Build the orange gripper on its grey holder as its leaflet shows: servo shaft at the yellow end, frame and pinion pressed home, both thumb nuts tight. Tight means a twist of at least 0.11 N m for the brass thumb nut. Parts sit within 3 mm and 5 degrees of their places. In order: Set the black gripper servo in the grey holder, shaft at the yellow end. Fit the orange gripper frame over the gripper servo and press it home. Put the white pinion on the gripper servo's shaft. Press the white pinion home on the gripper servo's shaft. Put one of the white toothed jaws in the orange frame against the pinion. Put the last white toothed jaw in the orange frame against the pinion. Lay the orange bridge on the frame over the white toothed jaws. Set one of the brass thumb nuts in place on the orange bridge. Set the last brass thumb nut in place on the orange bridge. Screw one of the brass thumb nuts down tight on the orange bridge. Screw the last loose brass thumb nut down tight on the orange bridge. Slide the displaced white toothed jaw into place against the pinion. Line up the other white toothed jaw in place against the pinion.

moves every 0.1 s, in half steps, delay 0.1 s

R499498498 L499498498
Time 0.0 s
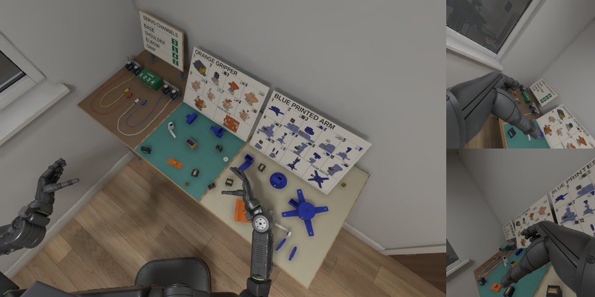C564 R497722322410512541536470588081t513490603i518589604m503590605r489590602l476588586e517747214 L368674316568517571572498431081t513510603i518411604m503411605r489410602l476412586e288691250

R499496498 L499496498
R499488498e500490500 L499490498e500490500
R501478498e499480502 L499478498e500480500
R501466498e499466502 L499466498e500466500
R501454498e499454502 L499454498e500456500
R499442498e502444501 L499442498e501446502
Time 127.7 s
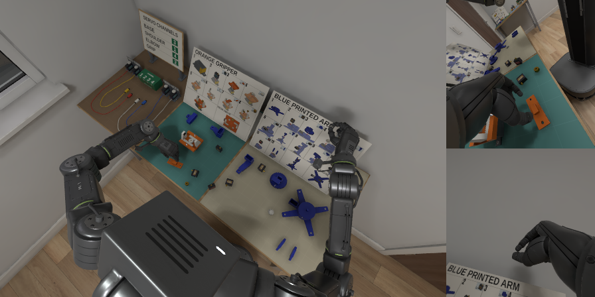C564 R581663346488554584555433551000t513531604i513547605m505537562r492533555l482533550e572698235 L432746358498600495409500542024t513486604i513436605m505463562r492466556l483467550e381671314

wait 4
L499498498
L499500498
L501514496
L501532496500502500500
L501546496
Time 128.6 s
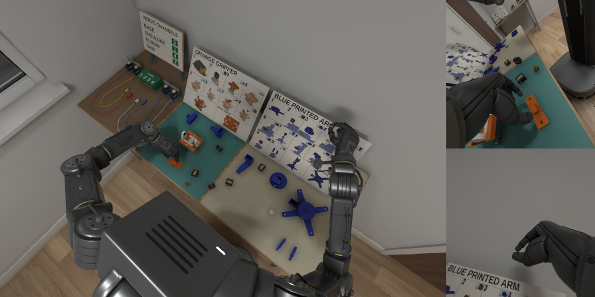C564 R581663346488554584555433551000t513531604i513547605m505537562r492533555l482533550e572698235 L432747357498600495409500542024t513486604i513436605m505463562r492466556l483467550e382671314

L501550496
L501544496
L501536498
L499522498
hold
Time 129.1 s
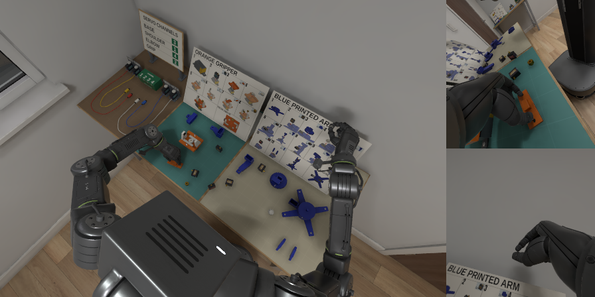C564 R581663346488554584555433551000t513531604i513547605m505537562r492533555l482533550e572698235 L433756357498600495409500542024t513486604i513436605m505463562r492466556l483467550e386676314

L501504498
L501500498
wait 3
Lt500497500i500503500
Lt500495500i500505500
hold
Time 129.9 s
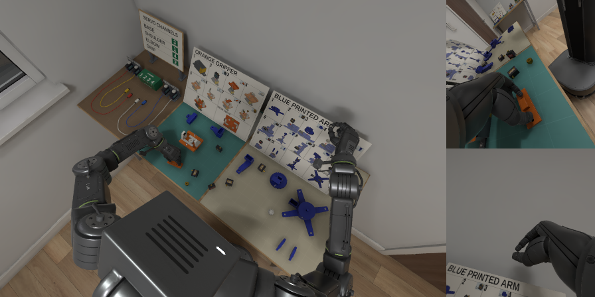C564 R581663346488554584555433551000t513531604i513547605m505537562r492533555l482533550e572698235 L433757357498600495409500542022t513485604i513437605m505463562r492466556l483467550e387677314

Lt500496500i500505500
Lt500496500i500505500
Lt500496500i500505500
Lt500496500i500505500
Lt500496500i500505500
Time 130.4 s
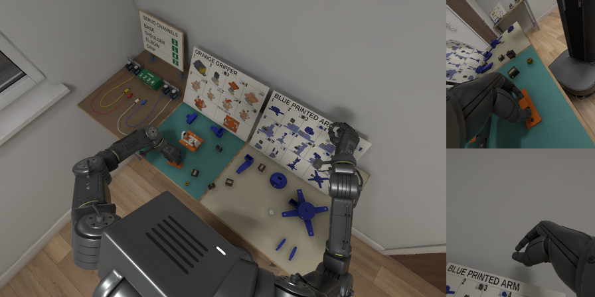C564 R581663346488554584555433551000t513531604i513547605m505537562r492533555l482533550e572698235 L433757357498600495409500542012t513478604i513444605m505463562r492466556l483467550e387677314

Lt500496500i500506500
Lt500497499i500504499r500500499
Lt500493498i501508497m500500497r500500498l500500498
Lr500500497
Lt500490498i501509498l500500498
Li501508498m500500497r500500498l500500498
Lt501491498r500500498l500500498
